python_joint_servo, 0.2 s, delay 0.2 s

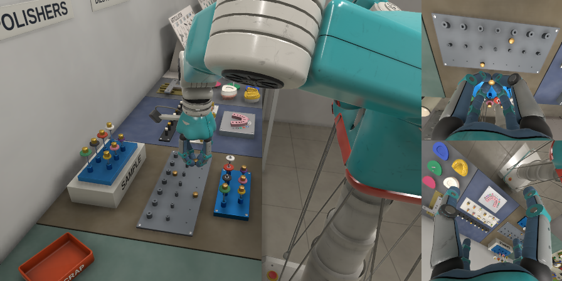R joints 113 73 -75 115 123 -97 -21, 355 -224 1181, 0 0 -100, 0 100 0, 126, tips 0 -73 123, 72 0 123, 0 72 123, -72 0 123. L joints 104 52 -106 105 -76 62 33, 446 180 948, 1 0 -100, 84 -55 1, 8, tips 0 11 123, 11 0 123, 0 -11 123, -11 0 123. Torso joints 453. Camera 293 676 1341, 20 -81 -55, -96 -26 4
right.servo_j([1.966, 1.267, -1.314, 2.008, 2.152, -1.694, -0.368])
right.gripper.move(0.126)
right.move_thumb(0.000, -0.073, 0.123)
right.move_index(0.072, 0.000, 0.123)
right.move_middle(0.000, 0.072, 0.123)
right.move_ring(-0.072, 0.000, 0.123)
left.servo_j([1.808, 0.905, -1.856, 1.836, -1.325, 1.090, 0.580])
left.gripper.move(0.008)
left.move_thumb(0.000, 0.011, 0.123)
left.move_index(0.011, 0.000, 0.123)
left.move_middle(0.000, -0.011, 0.123)
left.move_ring(-0.011, 0.000, 0.123)
torso.move(0.453)

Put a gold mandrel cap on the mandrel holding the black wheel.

right.servo_j([1.966, 1.266, -1.313, 2.006, 2.153, -1.695, -0.369])
left.servo_j([1.866, 1.012, -1.856, 2.126, -1.394, 1.079, 0.709])
left.gripper.move(0.000)
left.move_thumb(0.000, 0.007, 0.122)
left.move_index(0.006, 0.000, 0.121)
left.move_middle(0.000, -0.006, 0.121)
left.move_ring(-0.006, 0.000, 0.121)
